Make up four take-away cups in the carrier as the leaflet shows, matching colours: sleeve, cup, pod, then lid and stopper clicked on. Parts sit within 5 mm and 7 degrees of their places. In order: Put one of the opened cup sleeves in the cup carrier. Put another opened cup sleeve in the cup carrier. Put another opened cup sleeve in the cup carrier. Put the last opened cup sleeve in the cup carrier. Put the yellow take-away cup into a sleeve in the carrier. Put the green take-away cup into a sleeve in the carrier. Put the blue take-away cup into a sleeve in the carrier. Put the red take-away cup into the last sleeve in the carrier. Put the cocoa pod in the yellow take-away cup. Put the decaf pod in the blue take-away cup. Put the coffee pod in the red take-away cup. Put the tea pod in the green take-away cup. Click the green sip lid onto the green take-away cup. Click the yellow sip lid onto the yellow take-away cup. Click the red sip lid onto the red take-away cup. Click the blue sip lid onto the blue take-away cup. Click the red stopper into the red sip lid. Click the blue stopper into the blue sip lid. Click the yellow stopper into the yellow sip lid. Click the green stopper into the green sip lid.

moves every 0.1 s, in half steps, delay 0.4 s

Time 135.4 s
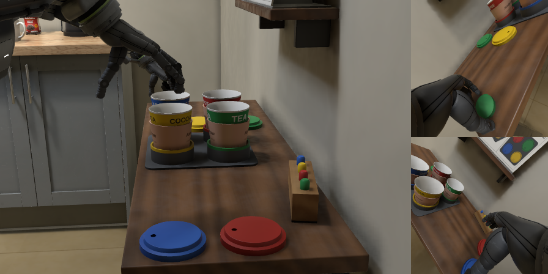C518 R473544441500600500594500534081t513479598i518599598m503599600r490599597l476597579e398511380 L466590622501600500405501531038t513496604i513426605m505463562r492466555l482467550e376517637

Lt500495500
Lt500496500i500505500
Lt500496500i500505500
Lt500496500i500505500
Lt500496500i500505500
Lt500499500i500502500
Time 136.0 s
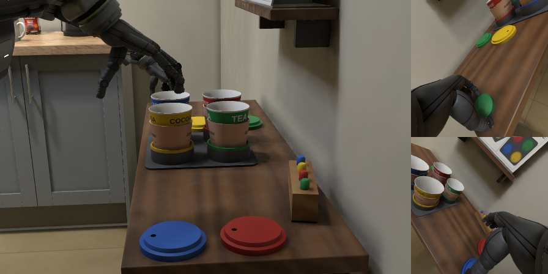C518 R473544441500600500594500534081t513479598i518599598m503599600r490599597l476597579e398511380 L466591622501600500405501531032t513491604i513430605m505463562r492466555l482467550e377517637

Li500501500m500500499r500500499l500500499
hold
Lm500500498
Lt500497500i500502500
hold
Lr500500499
Lt500498500
L498492499
L498480499
L502464488
L508448470
L519440442
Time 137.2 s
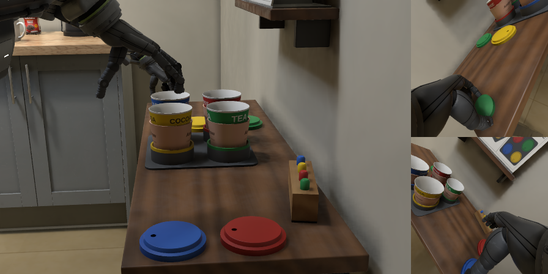C518 R473544441500600500594500534081t513479598i518599598m503599600r490599597l476597579e398511380 L466591622501600500405501531028t513490605i513434606m505463560r492466554l482467549e377517637

L530438414
L539442394
L544446380
L546450374
L545454371e588472483
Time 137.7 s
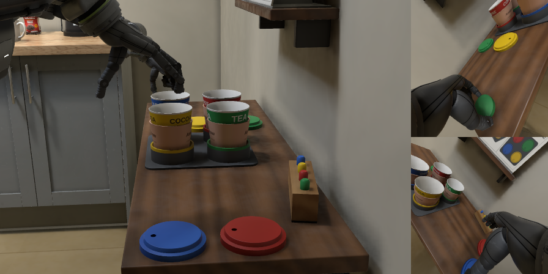C518 R473544441500600500594500534081t513479598i518599598m503599600r490599597l476597579e398511380 L468583618501600500405501531028t513490605i513434606m505463560r492466553l482467549e376516637

L546456370e600468474
L546456370e605464465
L544456369
L544456369
L546458370
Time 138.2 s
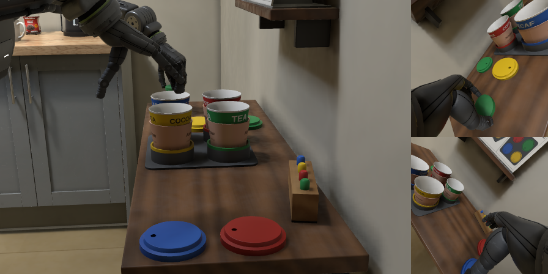C518 R473545441500600500594500534081t513479598i518599598m503599600r490599597l476597579e398511380 L477572594501600500405500531028t513490605i513434606m505463560r492466553l482467549e390513636

L546458370
L546462370e602472420
L547466368e598472411
L547472368e591474404
L548482366e587484395
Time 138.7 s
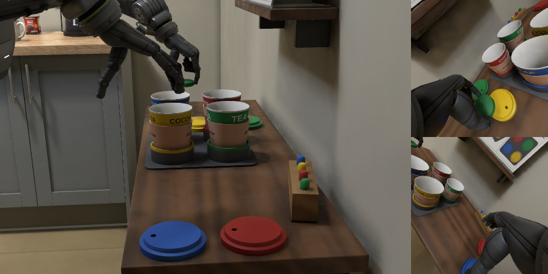C518 R473544441500600500594500534081t513479598i518599598m503599600r490599597l476597579e398511380 L487564566500600500405500531028t513490605i513434606m505463560r492466553l482467549e412506626

L550488367e579490388
L551494365
L550498370
L549502376
L541506395
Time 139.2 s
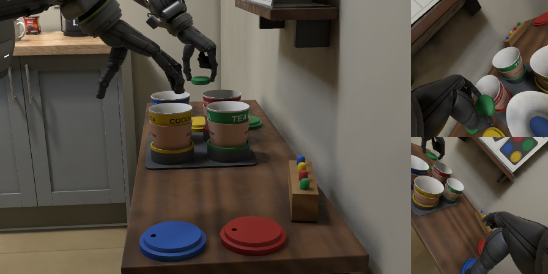C518 R473545441500600500594500534081t513479598i518599598m503599600r490599597l476597579e398511380 L497557538500600501405500531028t513490605i513434606m505463560r492466553l482467549e433500607

L532508419e528512414
L520506449
L509502475
hold
hold
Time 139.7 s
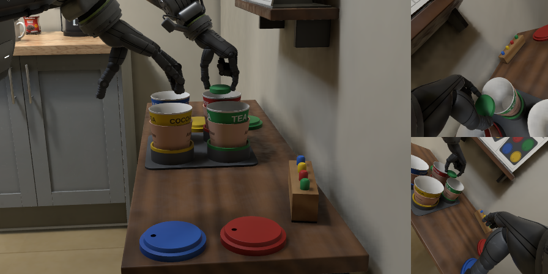C518 R473545441500600500594500534081t513479598i518599598m503599600r490599597l476597579e398511380 L508557511500600501405500531028t513490605i513434606m505463560r492466553l482467549e446502582

hold
hold
hold
hold
L497500505
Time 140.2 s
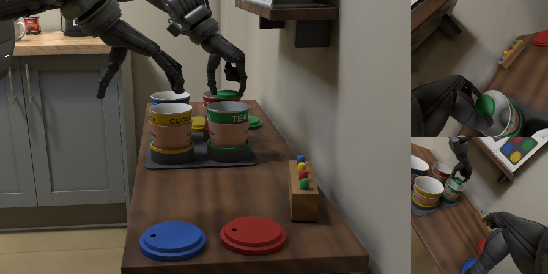C518 R473545441500600500594500534081t513479598i518599598m503599600r490599597l476597579e398511380 L510558504501600500405501531028t513490605i513434606m505463560r492466553l482467549e448502575

hold
hold
L498498503
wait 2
L496508503
L496518503498500499500
L495530502
L496536503
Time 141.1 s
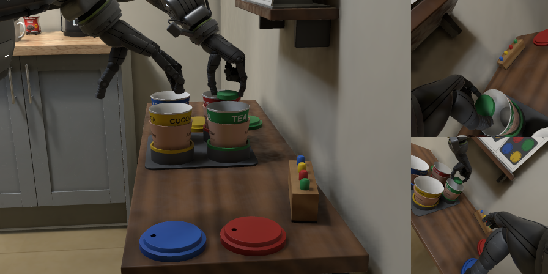C518 R473545441500600500594500534081t513479598i518599598m503599600r490599597l476597579e398511380 L510558504501600500405501531028t513490605i513434606m505463560r492466553l482467549e448502575

L497534501
L497526501
L497514501t500499500i500501500
Lt500501500i500499500
Lt500502500i500498500
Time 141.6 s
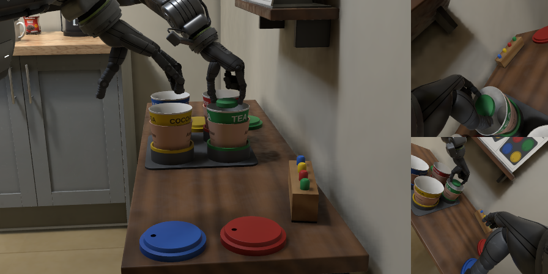C518 R473545441500600500594500534081t513479598i518599598m503599600r490599597l476597579e398511380 L510563504501600500405501531028t513490605i513434606m505463560r492466553l482467549e448505576

Lt500502500i500498500
Lt500502500i500497500
Lt500501500m500500501r500500501l500500501
Lm500500502
Lr500500502
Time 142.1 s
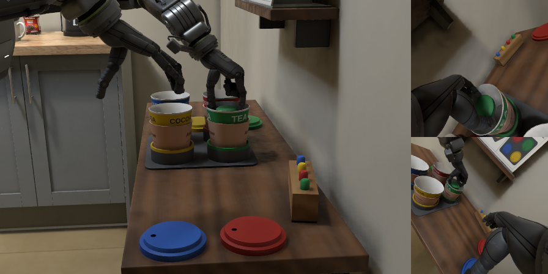C518 R473545441500600500594500534081t513479598i518599598m503599600r490599597l476597579e398511380 L510566504501600499405501531030t512491605i513432606m505463560r492466553l482467549e448507575

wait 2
L499488502
L499478502
L499468502
L496468503
L496476503
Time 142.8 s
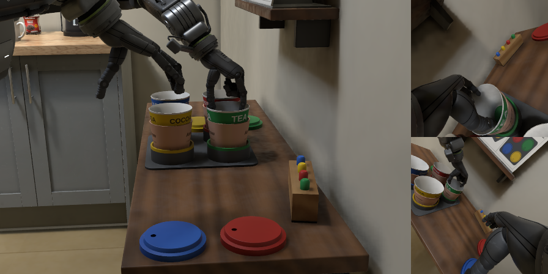C518 R473545441500600500594500534081t513479598i518599598m503599600r490599597l476597579e398511380 L510566504501600499405501531032t512492605i513430606m505464562r492466555l482467550e448507575

hold
hold
hold
hold
Lt500504500i500493499m500499504r499500501
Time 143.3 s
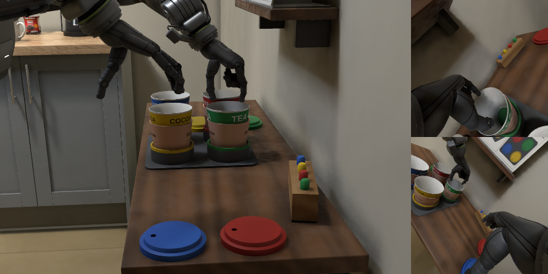C518 R473545441500600500594500534081t513479598i518599598m503599600r490599597l476597579e398511380 L510561504501600499405501531032t512492605i513430606m505463562r492466555l482467550e448504576

Lt500518498i501480495m499491519r499499513l500501506
Lt499530492i503468489m498461534r497481535l499495524
Lt499532487i505469487m498434526r495445539l495467538
Lt500523487i504478488m499435509r497430521l490435521
Lt501512490r500441499l493432496
Lm500484494l495459485
Lt501502497r502488493l502488490
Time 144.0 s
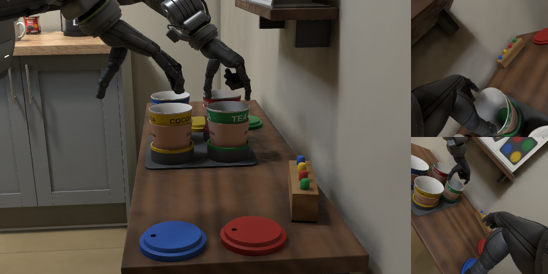C518 R473545441500600500594500534081t513479598i518599598m503599600r490599597l476597579e398511380 L510561504501600499405501531061t512507603i514412602m504455582r491465570l482468558e448504576

L498498503t500498502i500503502m500502502r501501502l503503503
L498498512t500493506i500509507m500505504l503504504
L499500527t500494506i500508506m500505504e495494518
L498500549500502500500t500497503i500504504m500505504r500505504
L497502570t500499501i500504503m500505504r500505504
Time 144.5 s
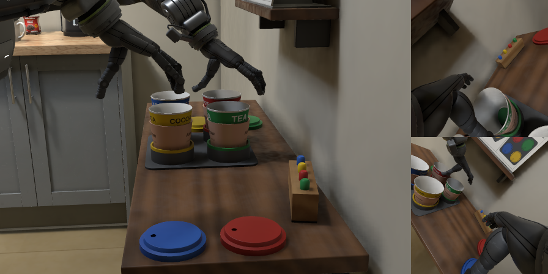C518 R473545441500600500594500534081t513479598i518599598m503599600r490599597l476597579e398511380 L510561504501600499405501531080t513531589i517390590m503390591r489391589l473398574e448504576

L495502594500504500500t500499500r500504503
L496506613500506500500t500497502m500503502
L500512626500508500500t500498501m500501500e464510588
L506520632500508500500t500501500e459510585
L515534628500510500500t500499501m500500501
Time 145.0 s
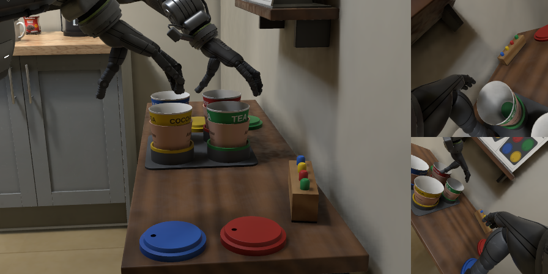C518 R473545441500600500594500534081t513479598i518599598m503599600r490599597l476597579e398511380 L510561511501600499405501532080t513525595i517398596m503397597r490397594l476402578e446504581

L525550622500510500500t500500499m500500501
L534562615500510500500t500499500
L538568608500508500500t500499500m500501500
L540570600500506500500t501499501
L536566591500504500500t500499501
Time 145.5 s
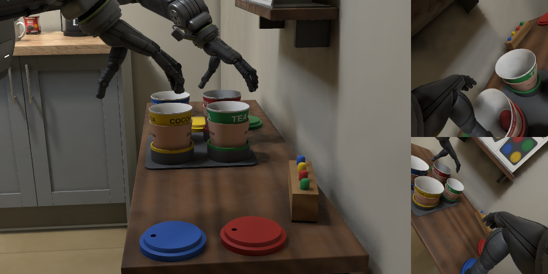C518 R473545441500600500594500534081t513479598i518599598m503599600r490599597l476597579e398511380 L511564536501600499407502537080t513524596i517400598m503399598r490399596l476402578e439506600

L529554574501504498500
L521538553m500499500
L513522530
L504508514
hold
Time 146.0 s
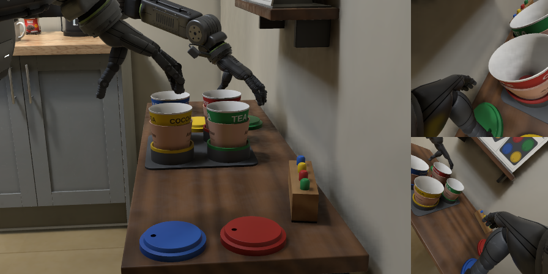C518 R473545441500600500594500534081t513479598i518599598m503599600r490599597l476597579e398511380 L519578558500600499409501542080t513521597i517400598m503400599r490399596l476402578e436516606

hold
hold
hold
hold
L498498499
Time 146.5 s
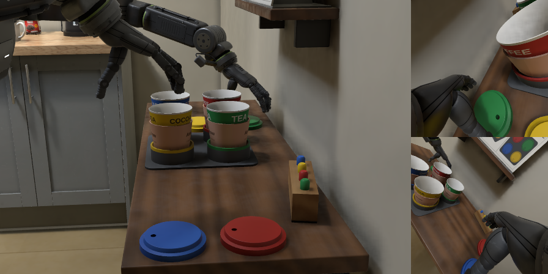C518 R473545441500600500594500534081t513479598i518599598m503599600r490599597l476597579e398511380 L523584565501600499410501543080t513521597i517400598m503399599r490399596l476402578e435521605

hold
L498498499
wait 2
L496510500
L496524500
L496538500e506512490
L497542501e507518488
L497540501
L497532501
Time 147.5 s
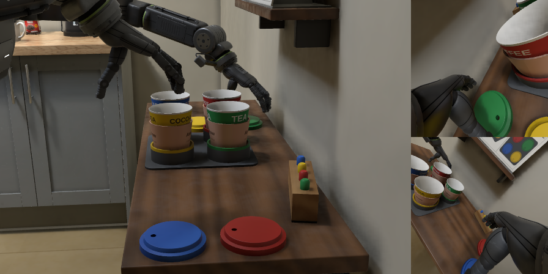C518 R473545441500600500594500534081t513479598i518599598m503599600r490599597l476597579e398511380 L523584565501600499410501543080t513521597i517400598m503399599r490399596l476402578e436521605

L497518501500500500500
hold
hold
Lt500498501i500503502m500504502r500504502l500503502
Lt500492505i500508505m500509505r500509505l500508506
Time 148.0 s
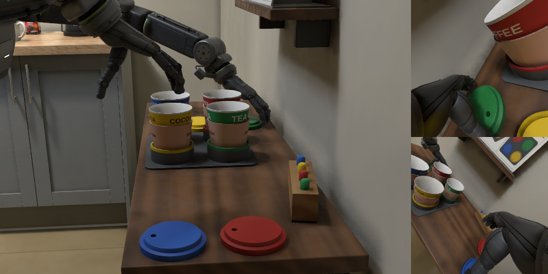C518 R473545441500600500594500534081t513479598i518599598m503599600r490599597l476597579e398511380 L522591565501600499410501543080t513521597i517400598m503399599r490399596l476402578e436524604

Lt500489507i500512507m500513506r500512506l500510508
Li500512506m500512504r500512504l500510507
Lt500493503i500506503m500506502r500504502l500504503
Lt500495502i500501501m501500500r500502501l500503502
Lt500489504i500502501m501500500r500502501
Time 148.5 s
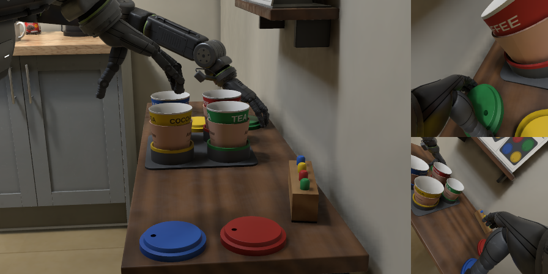C518 R473545441500600500594500534081t513479598i518599598m503599600r490599597l476597579e398511380 L522593565501600499410501543080t513519598i517403600m503403601r490402598l476405581e436525603

Lt500485504i500505501m500501500r500502501
Li500506502m500503500
hold
Lt499487503i500507502m500504501r500501500
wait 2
L497490501
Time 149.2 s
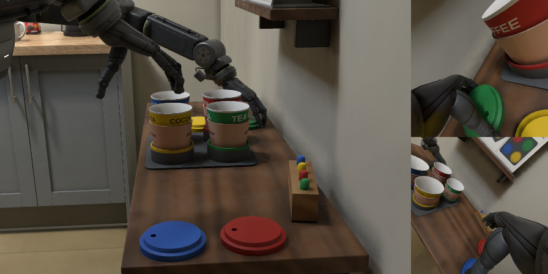C518 R473545441500600500594500534081t513479598i518599598m503599600r490599597l476597579e398511380 L522593565501600499410501543080t513512603i518409603m503407604r490410602l476415587e436525603

L497476501
L497454498
L491432495
L486410488
Re502498501 L481394480e492440514
L481384469e496432507
L481382457
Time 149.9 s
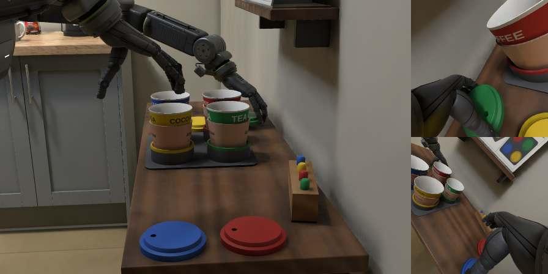C518 R473545441500600500594500534081t513479598i518599598m503599600r490599597l476597579e398511380 L522588565501600499410501543080t513512603i518409603m503407604r490409601l476415587e436523604

L481396436
L481416416
L481444395
L479464383
L476482372t500489503i499507503r501501500e536476436
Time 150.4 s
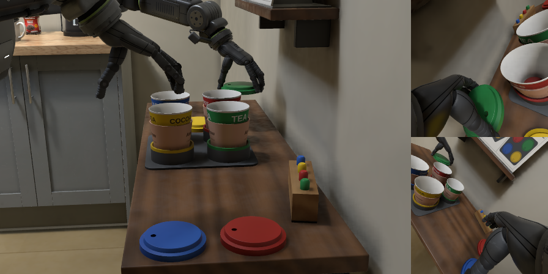C518 R473545441500600500594500534081t513479598i518599598m503599600r490599597l476597579e398511380 L519566559502600499410502543080t513512603i518409603m503407604r490409601l476415587e434511607

L475490369e539480428
L473496368e537484422
L474498371e533488420
L476500376
L479500387
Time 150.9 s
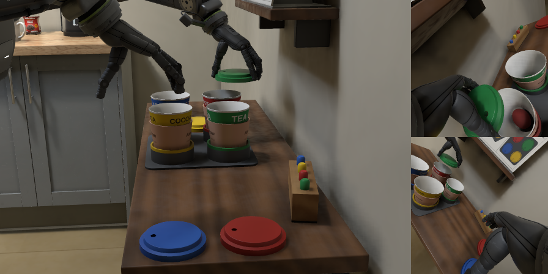C518 R473545441500600500594500534081t513479598i518599598m503599600r490599597l476597579e398511380 L515556535501600500410501543080t513512603i518409603m503407604r490409601l476415587e439503599

L482500410
L486500435
L490498465
L494498485
hold
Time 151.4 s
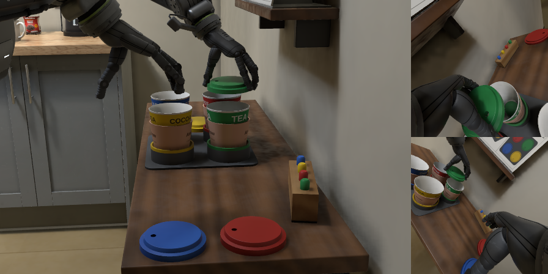C518 R473545441500600500594500534081t513479598i518599598m503599600r490599597l476597579e398511380 L510556509501600500410501543080t513513602i518409604m503408604r490409601l476415587e446501582

hold
hold
hold
hold
L498500503
hold
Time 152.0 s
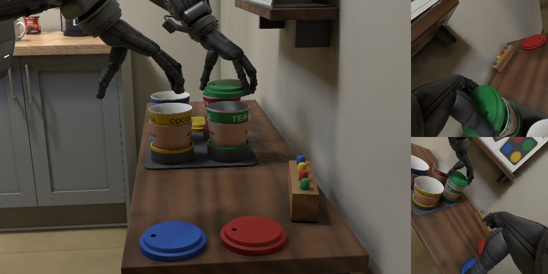C518 R473545441500600500594500534081t513479598i518599598m503599600r490599597l476597579e398511380 L509556502501600499410501543080t513513602i518409604m503408604r490409601l476415587e447501576

hold
L496498503
L496498503
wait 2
L499510502
L500522500499500502500
L500534500
L500538500e505518491
L499534502
L497526501
L497520501
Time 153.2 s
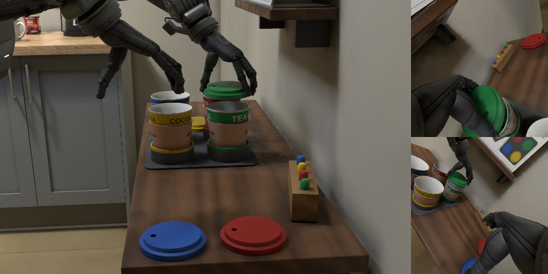C518 R473545441500600500594500534081t513479598i518599598m503599600r490599597l476597579e398511380 L509558502501600499410501543080t513513602i518409604m503408604r490409601l476415587e447502576

L497514501
hold
hold
hold
L498506503t501486504i499508503m500505501
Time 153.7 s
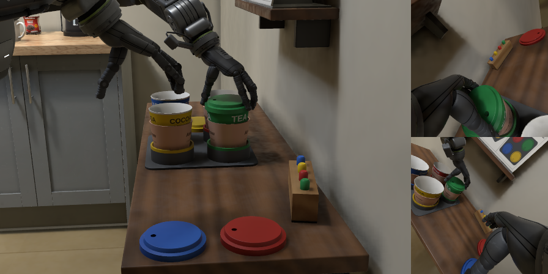C518 R473545441500600500594500534081t513479598i518599598m503599600r490599597l476597579e398511380 L509565502500600499410500543080t513513602i518409604m503408604r490409601l476415587e448505575

L498510503t501477504i499512503m500507501r500502501
L498514503t501472505i499515504m500508502r500503501
L498520503t501471505
L498522503m500508501r501507502
hold
L498512503t500469505i500515504r500505501
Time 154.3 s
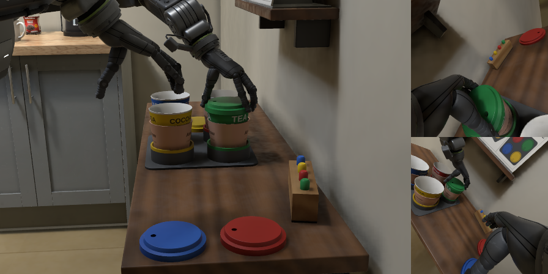C518 R473544441500600500594500534081t513479598i518599598m503599600r490599597l476597579e398511380 L509565502501600499410501543080t513512603i517409604m503408604r490409601l476415587e448506575

L498504503
L496494503
L496486503
L498478503
L499474502
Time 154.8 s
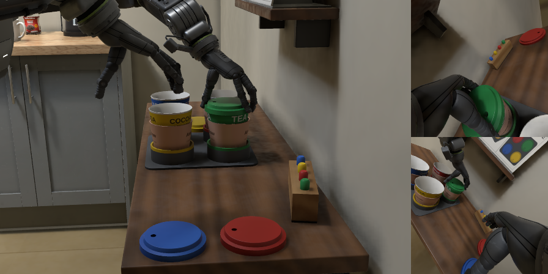C518 R473545441500600500594500534081t513479598i518599598m503599600r490599597l476597579e398511380 L509566502501600499410502543080t513513602i517410604m503409604r490411602l476415587e448506575

L499474502
L499482502
L501488503
hold
hold
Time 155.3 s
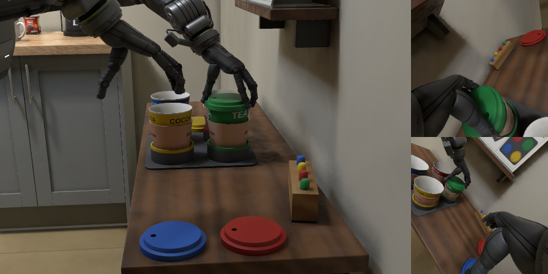C518 R473545441500600500594500534081t513479598i518599598m503599600r490599597l476597579e398511380 L510563502500600499410501543080t513512603i518411604m503409604r489411602l476415587e448505576

L496498503
hold
Li498513503m501508501r501505501
L496506503
L495516502e500500496
L495524502e500504496
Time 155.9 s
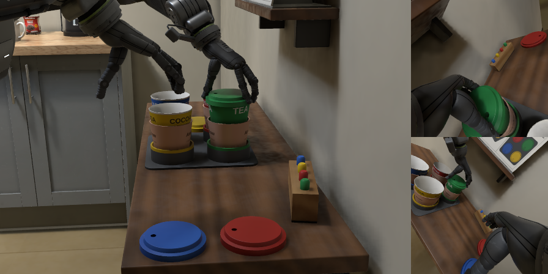C518 R473545441500600500594500534081t513479598i518599598m503599600r490599597l476597579e398511380 L510561502500600499410501543080t513512603i518411604m503409604r489411602l476415587e448504576

L495526502e503512495
L497522501t500485504i499506502m500504501r500503501e502512497
Lt500501500i500499500m499500500r499500500e502510497
Lm500499500r500499500l500499500
Lt500501500i500499500m500498499r500498500l500498499
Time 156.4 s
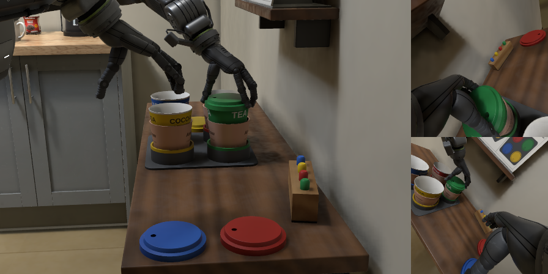C518 R473545441500600500594500534081t513479598i518599598m503599600r490599597l476597579e398511380 L510564502500600499410501543080t513512603i517411604m503409604r490411602l476415587e448504575

L496502503500500500500t500501499i500499499m500498498r501498500
Lt500502499i500498499m500497498r500497499l500497498
Lt500508495i500491495m500492495r500491495l500490492
Lt501509494i500487490m500490493r500492495l500490492
Lt499507495m501493495r500492495
Lt499502498i500495495m501497499r500495496
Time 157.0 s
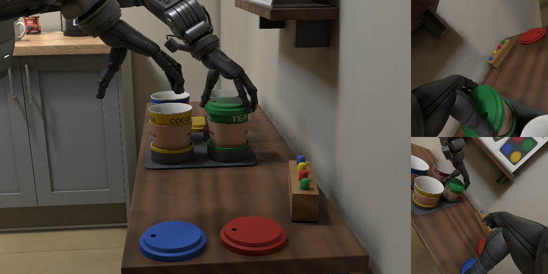C518 R473545441500600500594500534081t513479598i518599598m503599600r490599597l476597579e398511380 L510566502500600499410501543080t513516601i517408603m503407603r489409602l476414587e448505575

Lt500500499m500500501
Li500502502r500499499l500497497
hold
hold
Ll499497497
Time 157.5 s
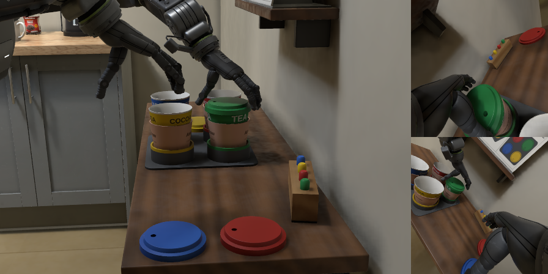C518 R473545441500600500594500534081t513479598i518599598m503599600r490599597l476597579e398511380 L509566502500600499410501543080t512524596i517397595m503397597r489399596l477406581e448505575

Lt501500500
hold
Ll499497497
L497496501
L497486501
L496472503
L494458510l499497497
L490450522500502500500
L481454547500506500500
L469464575500512500500t500499501i500502501m500502501r500502501l500499499e473478577
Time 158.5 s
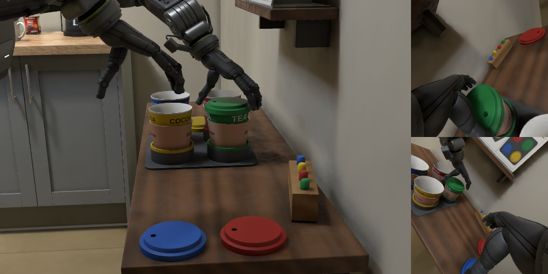C518 R473545441500600500594500534081t513479598i518599598m503599600r490599597l476597579e398511380 L509566502500600499410501543080t513523596i517399596m503398598r489398594l477404580e448505575

L458480603500514500500t500495503m500503501e461486602
L451490619500518500500t500499501m500502501e450494614
L446500628500518500500t500494503i500502501m500502501e437502620
L444504632502520501500t500501499i501500500m500499500l499498498
L446510633502520501500
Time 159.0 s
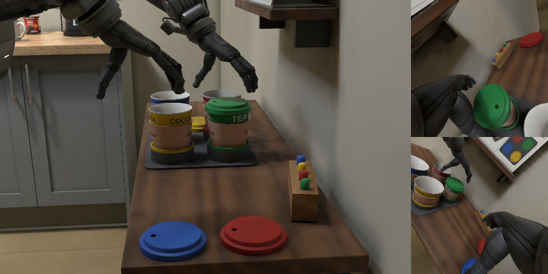C518 R473545441500600500594500534081t513479598i518599598m503599600r490599597l476597579e398511380 L508558506501600499411501545080t513523596i517399596m503398598r489398594l477404579e445501583

L448514634501522503500t500503499i500499500
L451526631501522503500
L455536624499522502500e420532577
L468558606502520501500
L482578584502520501500
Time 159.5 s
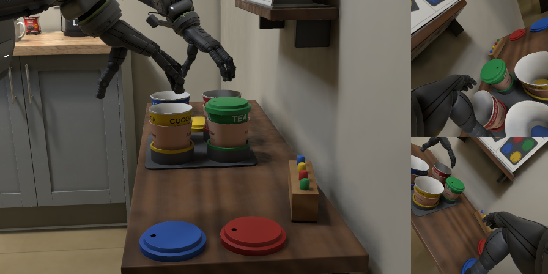C518 R473545441500600500594500534081t513479598i518599598m503599600r490599597l476597579e398511380 L497556534502600499418502557080t513520598i518401598m503400599r489399595l477404580e432501608

L500596557502516501500
L513604535500514500500
L515592518500510500500
L513570510
L506540506
